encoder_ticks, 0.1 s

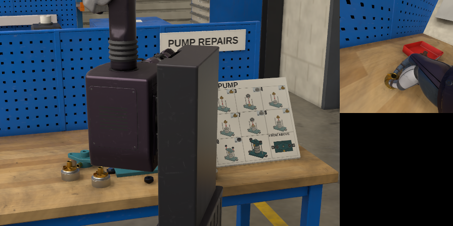R joints 73 92 -123 79 33 -44 165, 269 -694 24, 43 -24 -87, -49 -87 0, 8, tips 13 25 105, 13 55 105, 6 36 62, -9 33 55, -18 33 50. Torso joints 675. Base. Camera -367 1096 712, 26 -92 -30, -96 -27 0
2873,3099,645,2944,2428,1547,3923,8,13,25,105,13,55,105,6,36,62,-9,33,55,-18,33,50,675,0,0,2048

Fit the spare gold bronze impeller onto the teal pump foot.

2872,3096,644,2942,2428,1548,3924,3,13,29,105,13,53,105,6,36,62,-9,33,55,-18,33,49,675,0,0,2048
